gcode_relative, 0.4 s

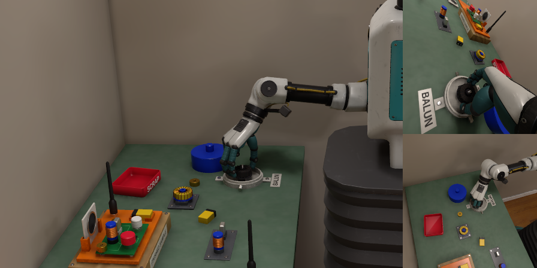R 405 -341 35, 0 1 -100, 65 76 1, 56, tips 15 11 124, 23 82 126, 7 82 125, -10 40 66, -21 40 59. Base. Camera 66 1303 827, 24 -89 -38, -97 -24 -6

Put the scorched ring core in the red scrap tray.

G91 G1 X-0.5 Y-0.5 Z-1.5 A0.0 B0.0 C0.0 S26.0
M100 (thumb) 0.9 8.4 -0.7
M100 (index) 0.0 -6.5 0.0
M100 (middle) 0.0 -5.4 -0.5
M100 (little) -0.2 0.0 -0.9
